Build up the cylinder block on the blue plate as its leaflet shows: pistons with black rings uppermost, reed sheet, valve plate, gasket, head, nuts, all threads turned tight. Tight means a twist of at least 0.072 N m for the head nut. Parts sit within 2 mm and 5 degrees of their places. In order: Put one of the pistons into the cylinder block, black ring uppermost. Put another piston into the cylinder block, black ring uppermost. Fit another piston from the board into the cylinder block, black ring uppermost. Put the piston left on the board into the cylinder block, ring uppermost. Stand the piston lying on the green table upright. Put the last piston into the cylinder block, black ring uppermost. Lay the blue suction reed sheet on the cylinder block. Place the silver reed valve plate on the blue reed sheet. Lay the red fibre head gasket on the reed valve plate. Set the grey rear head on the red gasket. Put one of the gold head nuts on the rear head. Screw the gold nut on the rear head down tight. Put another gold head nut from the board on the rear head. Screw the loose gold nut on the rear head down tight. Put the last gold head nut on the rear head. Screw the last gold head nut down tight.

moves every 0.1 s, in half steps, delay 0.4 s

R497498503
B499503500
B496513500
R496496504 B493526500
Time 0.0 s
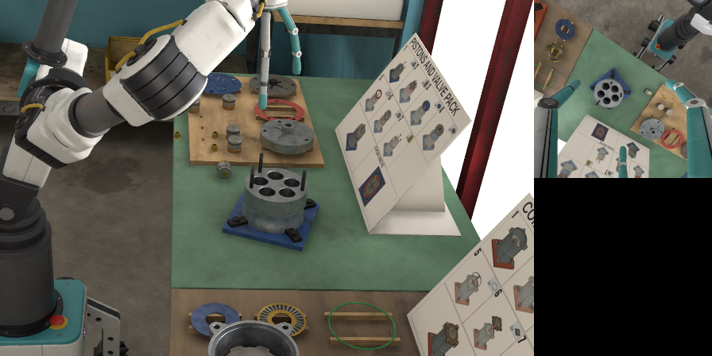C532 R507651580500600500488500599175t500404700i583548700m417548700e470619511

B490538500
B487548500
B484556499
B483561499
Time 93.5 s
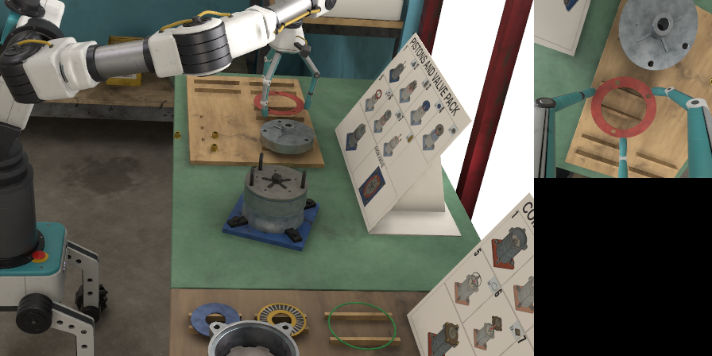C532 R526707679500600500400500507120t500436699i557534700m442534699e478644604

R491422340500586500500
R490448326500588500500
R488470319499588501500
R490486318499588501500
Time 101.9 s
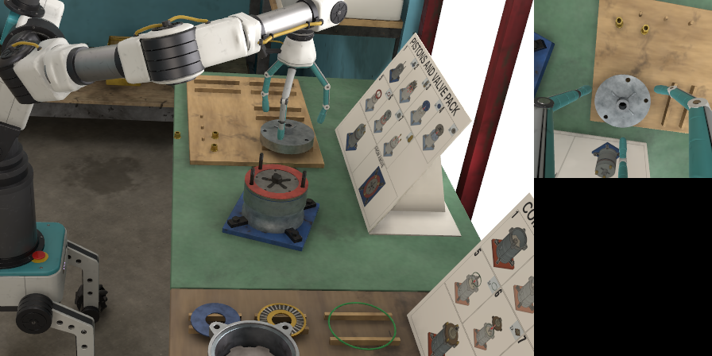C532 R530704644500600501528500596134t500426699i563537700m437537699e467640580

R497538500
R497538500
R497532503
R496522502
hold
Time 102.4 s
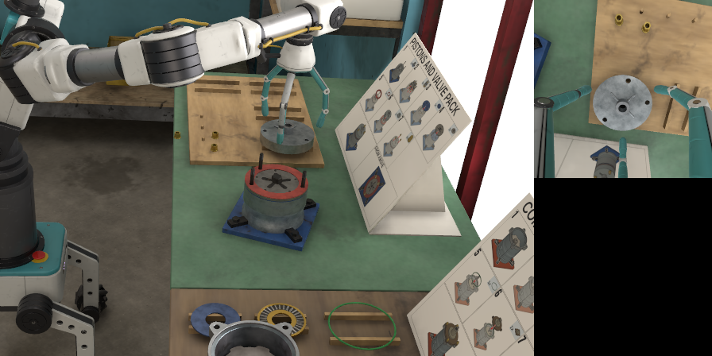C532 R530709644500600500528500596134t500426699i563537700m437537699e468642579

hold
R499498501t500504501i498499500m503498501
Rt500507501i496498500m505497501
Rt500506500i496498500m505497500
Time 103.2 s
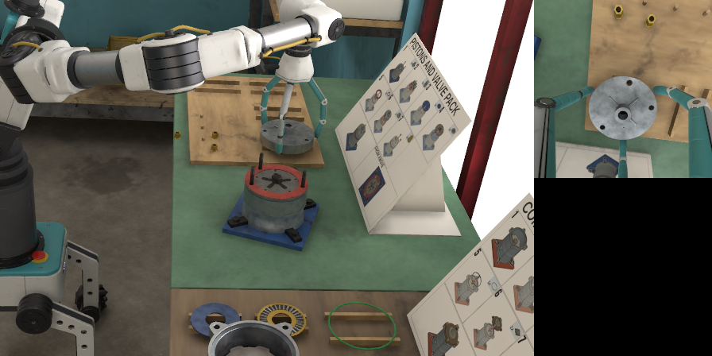C532 R530713644500600501528500596122t500433700i558534700m442534700e468644579

Rt500510500i489494500m512493500
Rt500521500i476486500m525485500
Rt500529498i465480497m536479497
Rt500528499i465479497
hold
Ri465479497
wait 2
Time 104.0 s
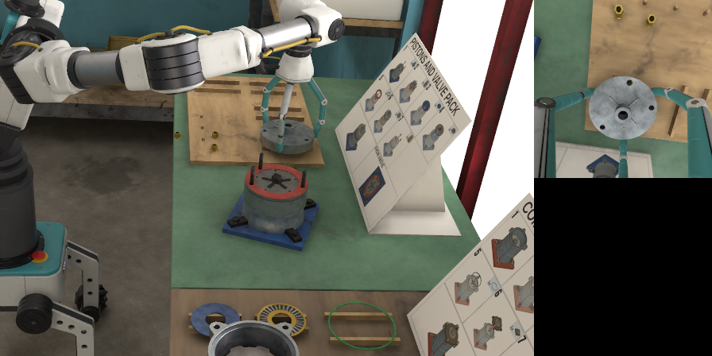C532 R530713644500600501528499596117t500436699i556533699m444534700e468644578

R497476503
R497452500
R497412494499496499500
R495378482499492499500e485456511
R491354454499486499500e473450497
R486350420500482500500e464458478
R483370379500480500500e454474453
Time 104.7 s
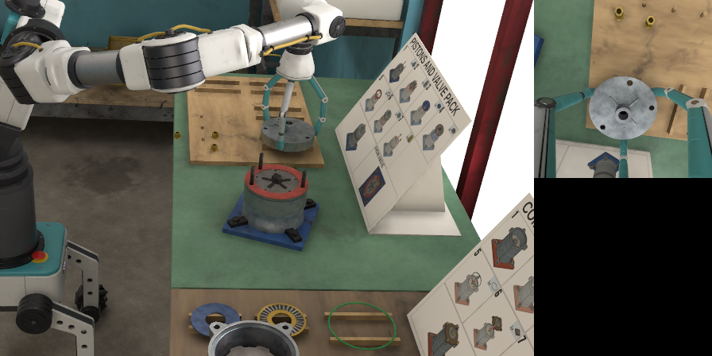C532 R530706643500600500527500596117t500436699i556533699m444534700e467642579

R478400348500478500500e447490433
R476432327499478501500e441508419
R474458317499478501500e441520417
R475478313499478501500e441526419
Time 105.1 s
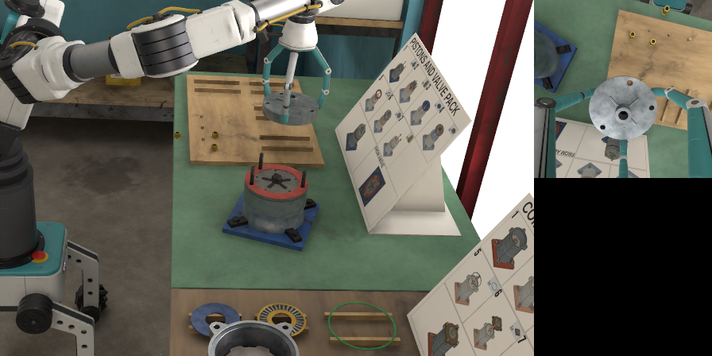C532 R529687633500600500519500598117t500436699i556533699m444534700e462635576

R477490314499478501500e438532422
R476494324499480499500e446532432
R477498341499482499500e452532443
R480510376497486500500e464532456
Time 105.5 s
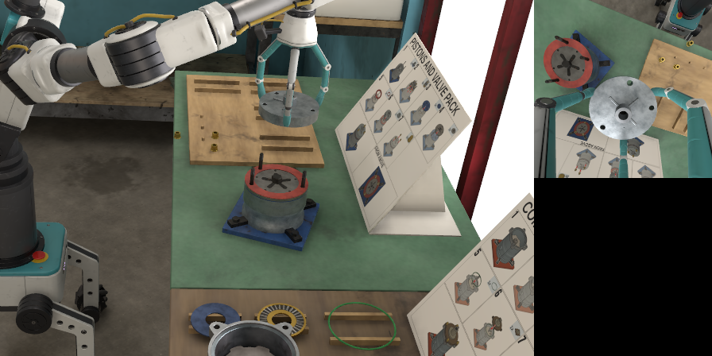C532 R525679602500600501505499600117t500436699i556533699m444534700e452637563

R486520411e476526470
R489524450e488522481
R493520475m535480497e492518488
R495512490e495512493
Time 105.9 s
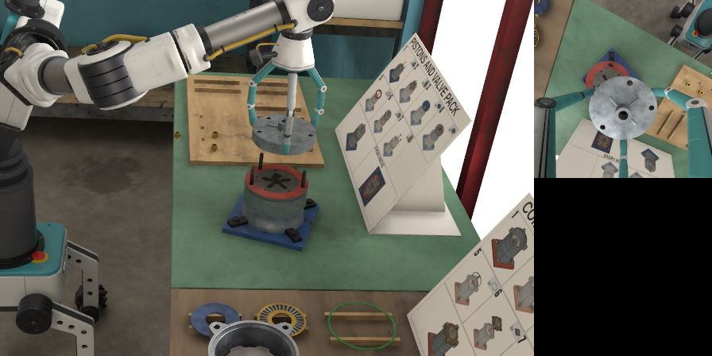C532 R522680579500600501497499600117t500436699i556533699m444534700e443641552

R496506499e500508497
Re503506500
R497496503
hold
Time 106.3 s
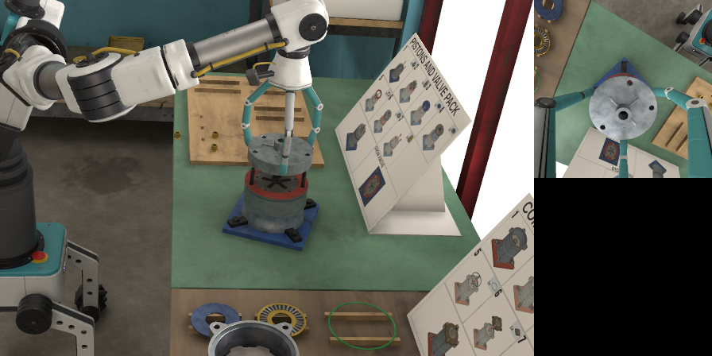C532 R521685572500600500495500600117t500436699i556533699m444534700e441644549

hold
hold
hold
R496494502
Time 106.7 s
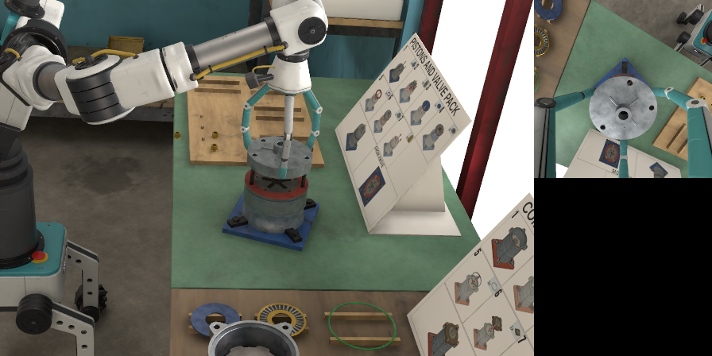C532 R521685572500600500495500600117t500436699i556533699m444534700e441645549

R496498502
R496500502
R496502502
R496502502
R496502502i464480497m535480497
R497504503
R497504503
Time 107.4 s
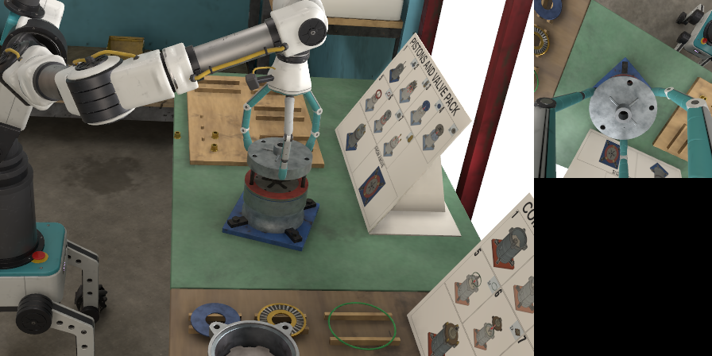C532 R521686572500600500495500600117t500436699i556533699m444534700e441645549

R497506503
R497506503
R496508502
R496508502
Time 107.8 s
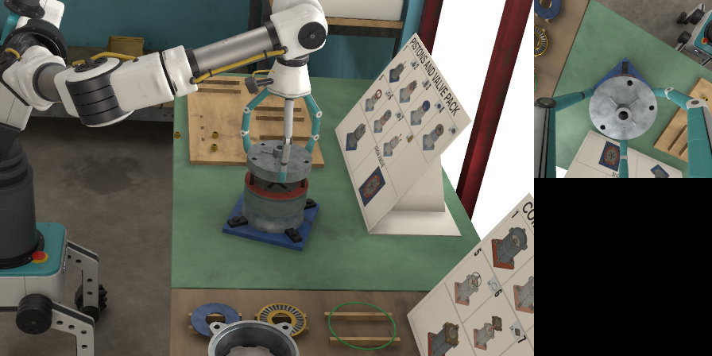C532 R521688572500600500495500600117t500436699i556533699m444534700e440646548

R494508503
R496506504
R496506504
R497506503
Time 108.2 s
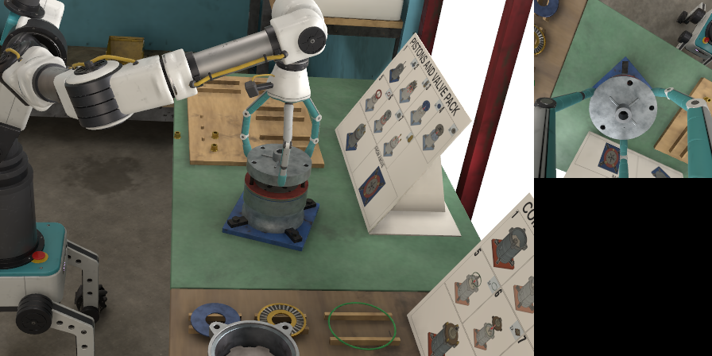C532 R521690572500600500495500600117t500436699i556533699m444534700e440647548

R497508503
R497508503
R497508503
R496506502
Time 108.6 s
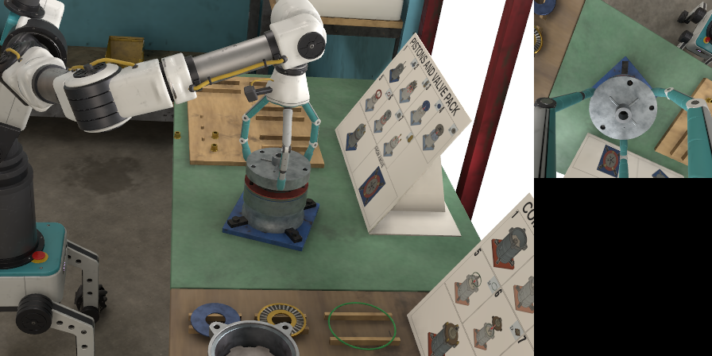C532 R521692572500600500495500600117t500436699i556533699m444534700e440648547

R496506502
R496506502t501526499m536481497
R497506503
hold
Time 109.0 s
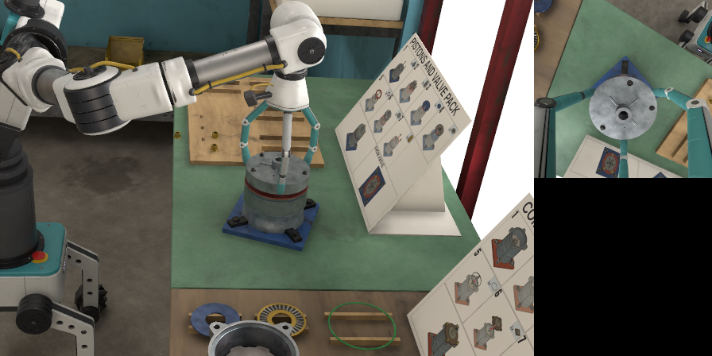C532 R521694572500600500495500600117t500436699i556533699m444534700e440649547

R497492503
Rt501525499i467481497m534481497
hold
hold
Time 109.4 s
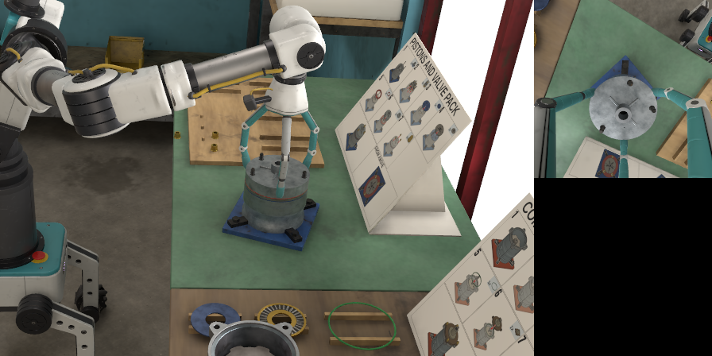C532 R521696572500600500495500600114t500437699i555532699m446534700e439650546

R496494502
hold
R496496502t501523500i468482498m531482498
Rt500510500i486492500m514492500
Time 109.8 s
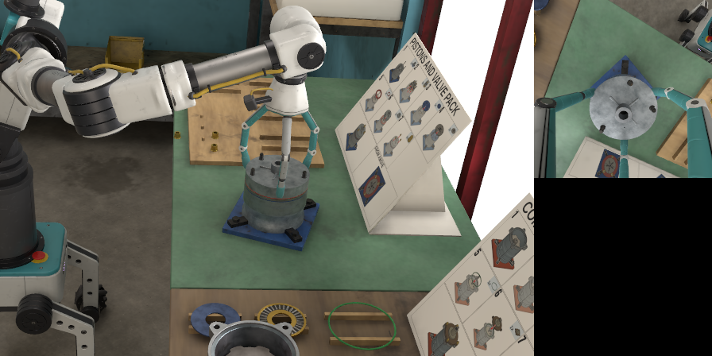C532 R521696572500600500495500600117t500437699i556533699m445535700e439650546

R497496503t500499500i501500500m500500501
Rt500499500m499500500
Rt500499500i501500500m499501500
Rt500499500i501501500m499501500
Rt500497500i503502500m497502500
Rt500491500i507504500m493502500
Rt500493500i505502500m495501500
Ri502500500m497499500
hold
R496482502
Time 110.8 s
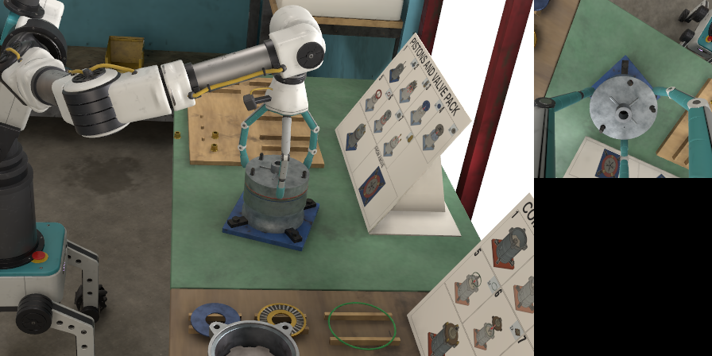C532 R521696572500600500495500600126t500432699i560536699m441537700e440650546

R496462502t500503500i499499500
R491434516501494499500t500508500i494497500m505497499
R481412536501486499500t500513500i489494500m509494499
R458418576501458499500t500513500i489494500m510494500
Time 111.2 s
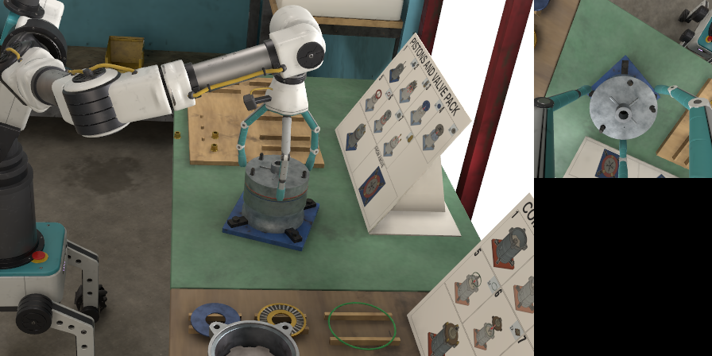C532 R521695572500600500495500600135t500426699i564537699m436537700e440650546

R436442615499424499500t500513500i489494500m511494500
R419470646499396499500t500513500i489494500m512494500e502486507
R412488660500380500500t500513500i489494500m511494500
R406498666501374501500t500512500i489494500m511494500
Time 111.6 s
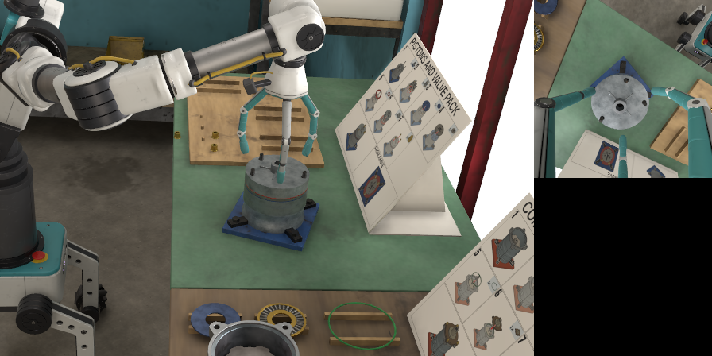C532 R518684579500600500483500599109t500441699i553530699m446531699e440646548

R405510668500372503500t500512500i490494500m510494500
R409534663500370503500t500512500i490494500m510494500e532500524
R413558656500370503500t500512500i490494500m510494500e535504524
R427588631501376501500t500511500i490494500m510494500e535520518
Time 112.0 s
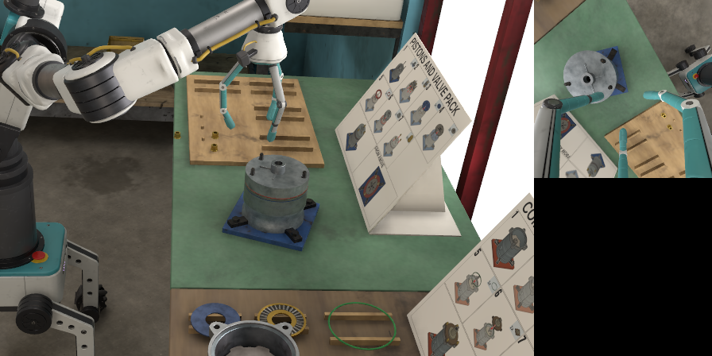C532 R507681600501600500435501576080t500456699i541524699m459524699e441643550

R443608602503384503500t500511500i490494500m510494500e529532507
R462612566503406503500t500504500i490494500m510494500e524546497
R478600536503434503500t500504500i496498500m509495500e514544491
R487572518503462500500t500503500i496498500m504498500
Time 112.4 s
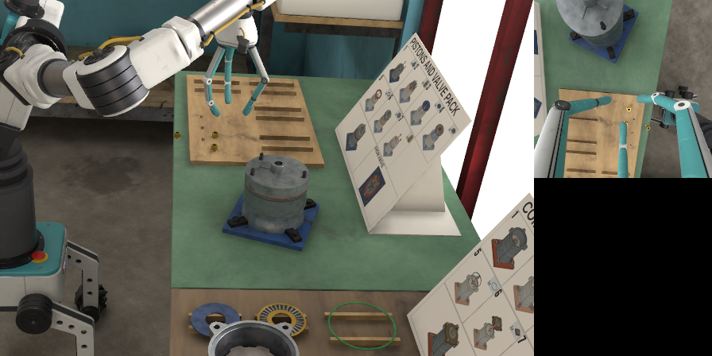C532 R492691626501600499400501509046t500473699i526515699m473516699e446643554

R493548507t500501500
R496528504t500508498i488493497m509494497
R497516503t500501500i498499500m501499500
Rt500507498i492495497m508495497
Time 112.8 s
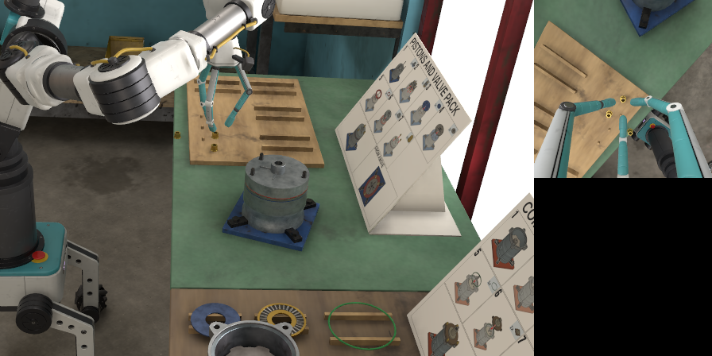C532 R489706632500600500404500473029t500480699i519511699m482510699e449648554

R499502501500500500500t500497502i505502502m496503502
hold
Ri505503502m495503502
Rt500499500
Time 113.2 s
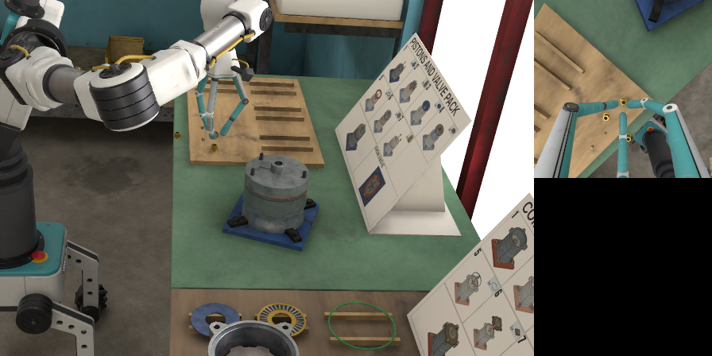C532 R489709632500600501404500471019t500483698i513508698m487508698e450650554

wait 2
R497508500
R497522500
R497536500
R497542500
R497534500
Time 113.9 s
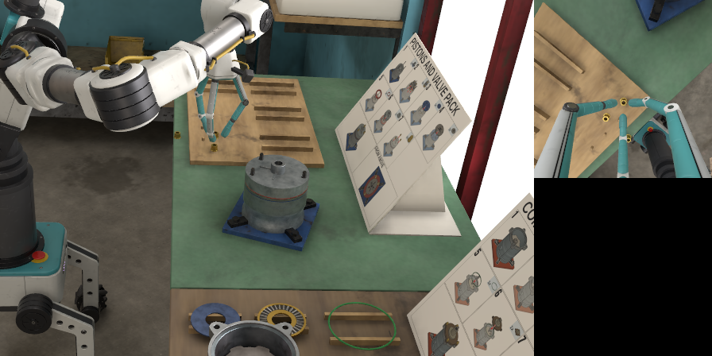C532 R489710632500600501404500471025t500481700i516509700m483510699e450650554

hold
hold
Rt500501500i499499500m501499500
Rt500505500i496498500m504497500
